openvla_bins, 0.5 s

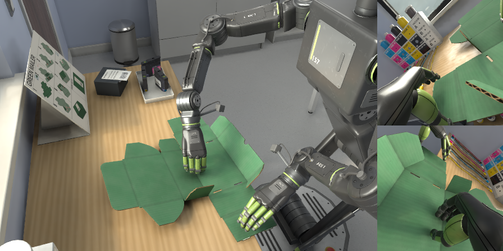R 35 134 1088, 1 74 67, 16 66 -74, 27, tips 15 24 125, 22 66 126, 4 66 125, -12 66 122, -28 68 109. L 197 265 938, -26 83 48, 80 -10 60, 96, tips 15 13 123, 22 -104 125, 4 -107 125, -12 -107 121, -28 -105 102. Base. Camera 1641, -1 -75 -66

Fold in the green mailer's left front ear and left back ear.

122 131 124 129 141 139 73 128 130 128 127 128 128 128 128 128 128 128 128 128 128 128 109 138 118 129 142 139 254 128 128 128 128 128 128 128 128 128 128 128 128 128 128 128 128 128 128
